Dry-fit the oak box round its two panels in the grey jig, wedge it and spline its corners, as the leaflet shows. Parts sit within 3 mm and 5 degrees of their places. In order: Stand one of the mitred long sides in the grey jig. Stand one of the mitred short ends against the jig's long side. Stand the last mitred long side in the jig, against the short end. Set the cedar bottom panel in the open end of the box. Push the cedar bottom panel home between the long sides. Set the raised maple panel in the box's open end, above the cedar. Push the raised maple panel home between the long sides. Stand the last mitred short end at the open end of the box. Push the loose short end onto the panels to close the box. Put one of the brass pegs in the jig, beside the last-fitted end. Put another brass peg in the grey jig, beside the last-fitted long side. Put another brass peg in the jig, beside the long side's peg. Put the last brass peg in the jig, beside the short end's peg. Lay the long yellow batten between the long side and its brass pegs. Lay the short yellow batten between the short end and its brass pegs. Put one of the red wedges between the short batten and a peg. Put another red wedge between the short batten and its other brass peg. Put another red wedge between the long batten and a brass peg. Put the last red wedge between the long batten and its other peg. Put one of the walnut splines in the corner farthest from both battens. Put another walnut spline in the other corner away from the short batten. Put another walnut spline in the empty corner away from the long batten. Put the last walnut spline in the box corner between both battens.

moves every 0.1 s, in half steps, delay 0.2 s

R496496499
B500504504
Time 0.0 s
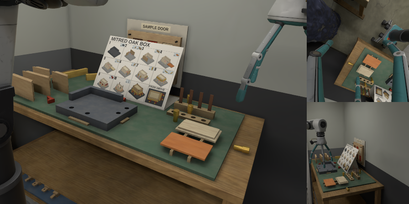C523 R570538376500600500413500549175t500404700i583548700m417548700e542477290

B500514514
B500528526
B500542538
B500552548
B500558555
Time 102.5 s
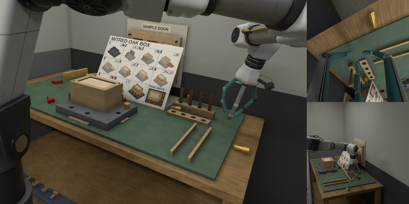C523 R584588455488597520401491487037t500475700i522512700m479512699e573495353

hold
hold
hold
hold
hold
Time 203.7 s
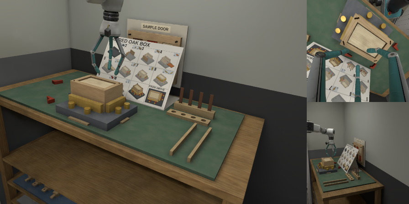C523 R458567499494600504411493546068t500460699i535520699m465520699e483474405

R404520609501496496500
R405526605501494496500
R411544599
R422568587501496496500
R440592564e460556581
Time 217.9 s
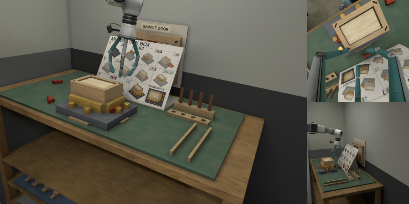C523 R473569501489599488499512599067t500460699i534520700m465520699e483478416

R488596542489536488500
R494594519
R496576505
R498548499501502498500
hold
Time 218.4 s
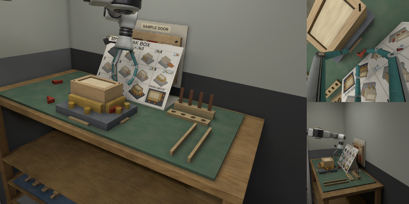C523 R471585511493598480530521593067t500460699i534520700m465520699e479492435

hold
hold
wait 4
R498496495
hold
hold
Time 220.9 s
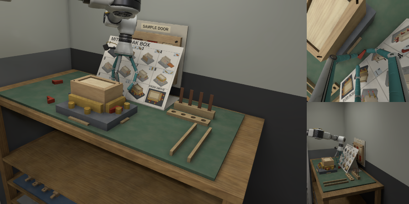C523 R471591511493598480531521593045t500494699i534520700m465520699e479494436

R497556490
R496546492
R498528495
R498514495
hold
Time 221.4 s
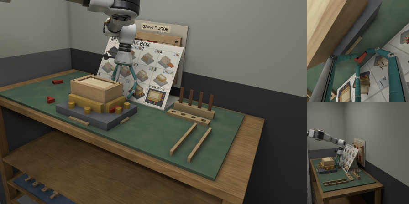C523 R471601510493598480531521593045t500494699i534520700m465520699e478497437

hold
hold
Ri493496500m508495500
hold
hold
Ri497499500
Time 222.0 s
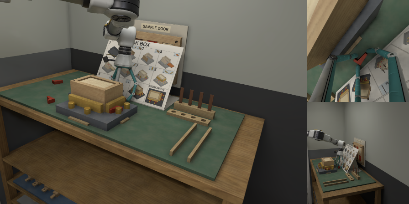C523 R471603510493598480531521593042t500494699i533519700m467519699e478497438

Ri495498499m504499500
Ri494498499m506499501
Ri493498498m507499500
Ri492498499m509499500
Ri491498498m510499498
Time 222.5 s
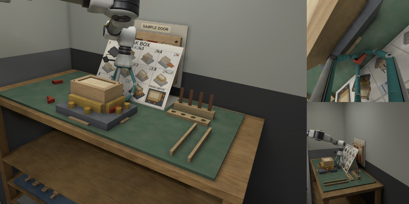C523 R471603510493598480531521593034t500494699i528516700m471516700e478497438

Ri490499499m511499497
hold
hold
R499470497
R499440497
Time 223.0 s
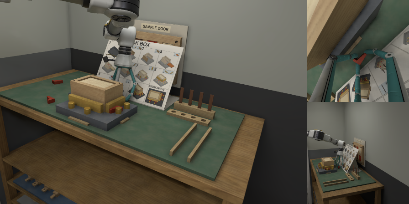C523 R471603510494598480531521593034t500494699i528516700m473515700e478497438

R498402499
R498376495
R502360488503490503500
R510358476508476509500
R517384455516456514500
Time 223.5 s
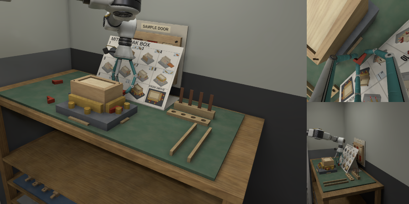C523 R471591510494598481531521593034t500494699i528516700m473515700e479493435

R527418439523438519500e520434403
R530452430529426520500
R533474427531422521500
R534486425531420519500
R534490425535418516500
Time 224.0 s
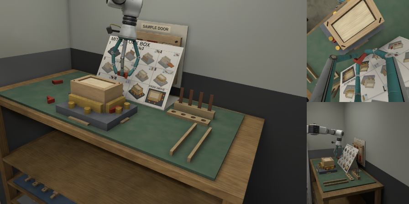C523 R475570503489599490500510599034t500494699i528516700m473516700e483480419

R535492423538418513500
R535494423539418509500
R534512425540420507500
R531536428539424505500
R526574443533438503500e497518454
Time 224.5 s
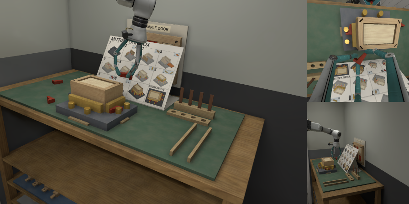C523 R481568489480598505446485583034t500494699i528516700m473516700e482469397

R518600460523456500500
R510604478513474498500
R504588489
R499556496503496499500
hold
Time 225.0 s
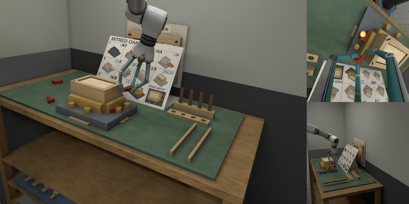C523 R486584479473595516419469550034t500494699i528516700m473515700e482471389

hold
hold
hold
hold
hold
hold
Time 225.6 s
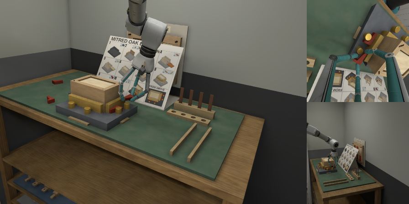C523 R486590479474595516419469549034t500494699i528516700m473515700e482472390

R496498501
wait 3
Rt500491500i498500500m501500500
Ri497500499
Rt500491500i495500498
Rt500489500i493499497m503500499
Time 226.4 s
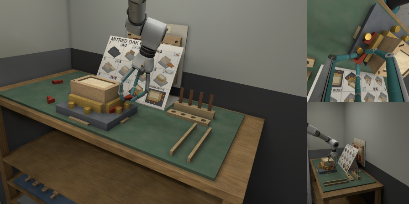C523 R486590479474595516419469549038t500488699i529516700m472516700e482472391

Rt500489500i493499497m505500498
Rt500488501i493499499m507499498
Rt500487500i494499500m510498497
hold
hold
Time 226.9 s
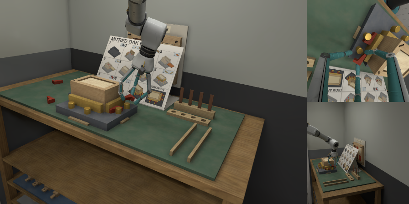C523 R486590479474595516419469549050t500470700i527516698m471516699e482472391

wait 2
R493500502497498501500
R490504505
R489508509495496502500
R489512509
R492518504
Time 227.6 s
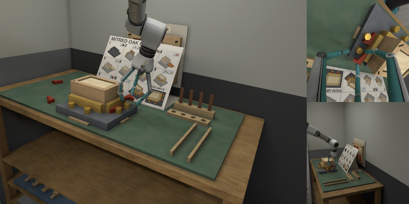C523 R486590479473595515419469549054t500463699i528516699m472515698e482472392

R496524501498498499500
R496528499
R496528499
R498520499500500500500
hold
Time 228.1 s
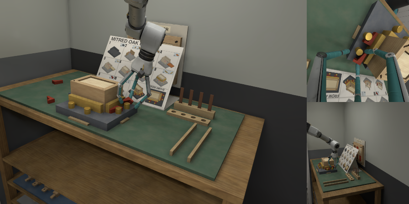C523 R484594480472595513418469548054t500463699i528515699m473515698e483474396

hold
R496500499
hold
hold
hold
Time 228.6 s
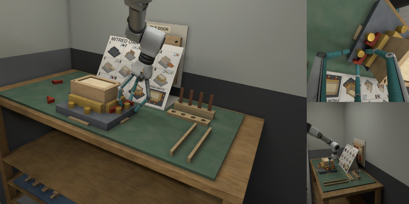C523 R485597480472595513418469548054t500463699i528515699m473515698e483475397

Rt500498500i499500500m500500501
Rt500499500
Ri501500500m500500499
Ri501501500m500500499
Rt500498500i502501500m499501499
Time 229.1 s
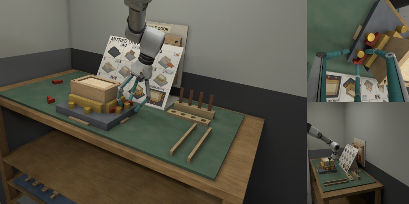C523 R484597480472595513418469548056t500462699i529516700m471516699e483475397

Rt500499500i501501500m499501500
R499496497t500501500
R501496496t500501500i503502500m498502501
R504496495503498499500m497502501
R504498493505496498500i502502500m497502501
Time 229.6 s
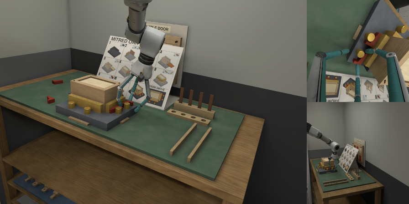C523 R484597480472595513418469548059t500461699i531516700m470516698e483475397

R504498493
R504496495497498501500
R503494499489498507500
R499492502482500511500
R499490504477500513500
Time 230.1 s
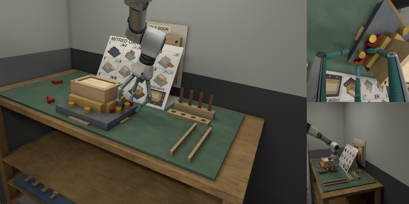C523 R486597479472595514417469546063t500462699i533519699m467519699e483474396

R499488502472500514500
R497488503472500514500
R496490501477500513500
R494492498484500509500
R492494493490500505500
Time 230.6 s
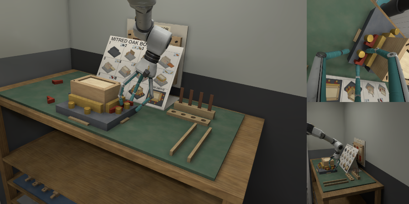C523 R486596479464593499420470551063t500462699i533519699m467519699e484478405

R487496487
R486496485
R486496485
R489498488
R494498492
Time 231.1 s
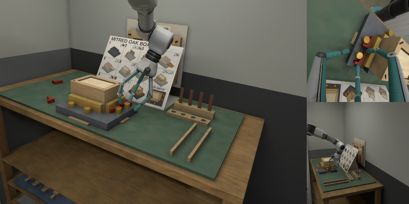C523 R484595477460592492421470554063t500462699i533519699m467519699e484480408

hold
hold
hold
hold
hold
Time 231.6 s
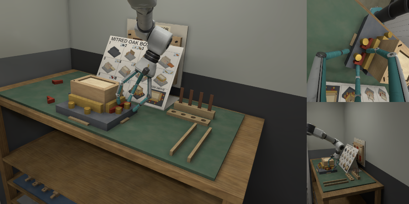C523 R483595476460592492421471553063t500462699i533519699m467519699e484479407

hold
R499498497
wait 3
R503482497
R510462497
R514430496
R515400493
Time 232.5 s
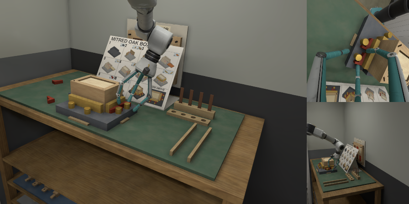C523 R484593476461592492421471553063t500462699i533519699m467519699e484479406

R509376492e498486461
R500364494
R480364502498502499500
R455374508497506497500
R421410515496512494500
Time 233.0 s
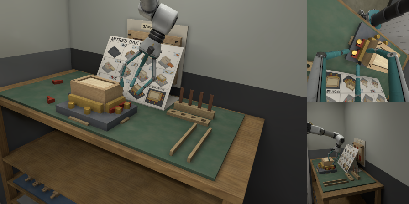C523 R486573475461592492421471554063t500462699i533519699m467519699e483475399

R391448522494518492500
R370484528493522489500
R361506531493522489500e502502518
R358518532493524489500e504510531
R358522532495524490500
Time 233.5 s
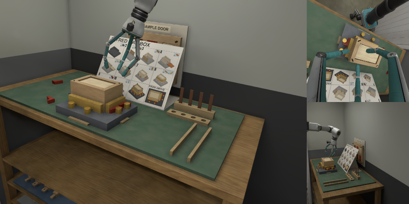C523 R469560479466594493425477562063t500462699i533519699m467519699e482472394

R359524530495524490500
R359524530495524490500
R357524529495524490500
R356524531498526489500
R358524532498526489500
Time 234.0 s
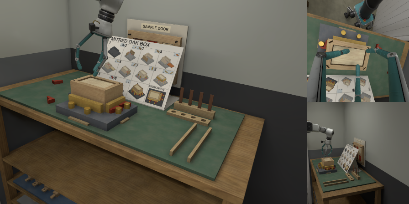C523 R441565486472596494435486575063t500462699i533519699m467519699e483474402

R359524530498526489500
R359524530497524490500
R359524530497524490500
R357524529499526489500
R357524529499526489500e454572628
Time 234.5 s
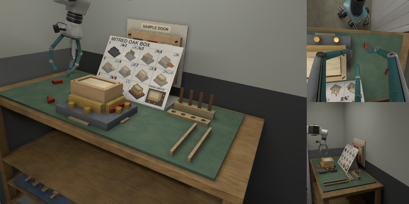C523 R413571493479598495448493585063t500462699i533519699m467519699e483482421

R357524529499526489500e443574629
R359522530499526489500
R359524530499526489500
R359522530501526490500
R359524530501526490500
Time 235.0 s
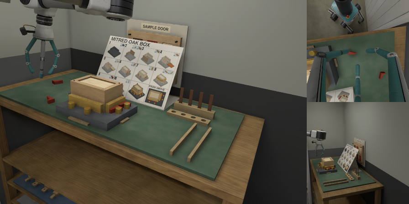C523 R385576499487599497463498593063t500462699i533519699m467519699e473498449

R359524530501526490500
R359524530501524490500
R359524528501524490500e372546591
R362522527501524490500e369538582
R368520527503524491500e370530570
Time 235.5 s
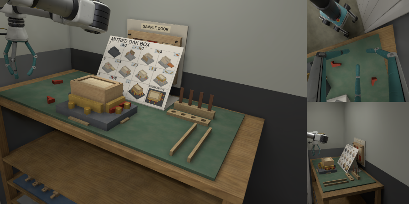C523 R358582506494600498480501598063t500462699i533519699m467519699e450513473

R389518521503520492500
R415514515502516494500
R447508507
R473502504503504499500
hold
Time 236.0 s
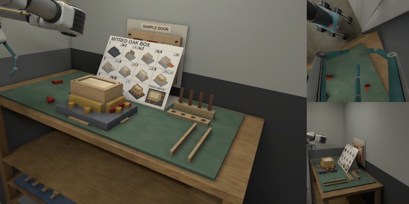C523 R335586511500600499494501600063t500462699i533519699m467519699e425519487

hold
R499498497
hold
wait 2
B499501494
B496502482
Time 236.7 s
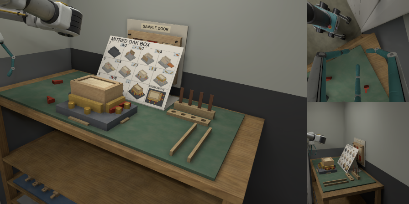C523 R333586512500600500495500600063t500462699i533519699m467519699e422520488

B494502470
B492503459
B490504449
B488505440
B487506433
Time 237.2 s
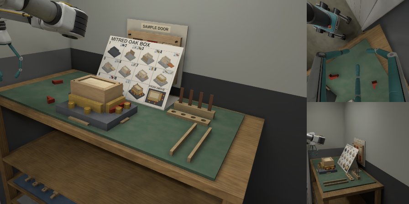C523 R345586509500600500506500600063t500462699i533519699m467519699e429520479

B486507427
B486507424
B485506424
B485506426
B486506429
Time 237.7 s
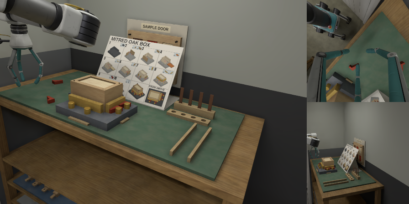C523 R374586495500600500532500595063t500462699i533519699m467519699e446520445

B488506434
B489505441
B490504451
B492503461
B495502473
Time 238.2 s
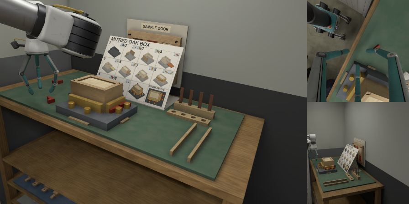C523 R397586476500600500555500584063t500462699i533519699m467519699e455520408

B498501485
hold
hold
hold
hold
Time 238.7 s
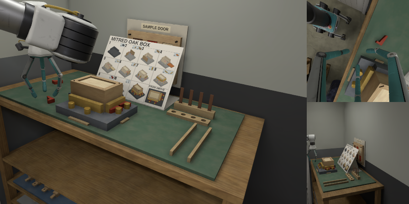C523 R403586469500600500560500580063t500462699i533519699m467519699e455520395

R490504518t500498500i501501500m498501500
R481512538
R469522566t500499500i501501500m499501500
R460528588
R456532599
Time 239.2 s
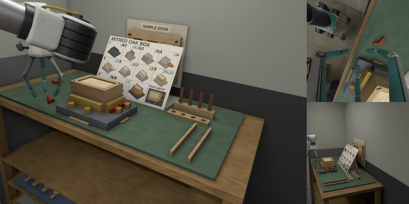C523 R402588473500600500560500580066t500460699i534519699m466519699e454520397

R456532599
R463528584
R470522564
R481512538
hold
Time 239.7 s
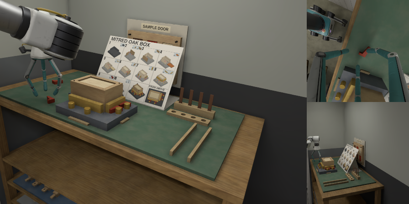C523 R394594491500600499560501580066t500460699i534520699m466520699e442523412

R496500507
hold
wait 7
R499498497
hold
hold
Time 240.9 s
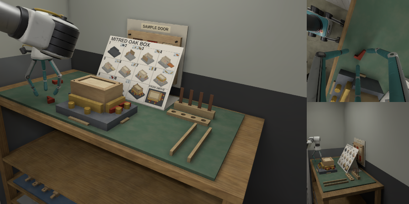C523 R392595495500600500560500580066t500460699i534520699m466520699e438524415

hold
hold
R496516499
R496534499
R496546499
R496546501500502500500e492514497
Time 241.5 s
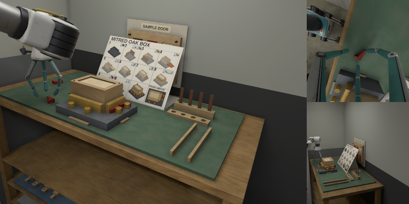C523 R393597495500600500560500580066t500460699i534520699m466520699e438524415

R496532499
hold
hold
R498500499
hold
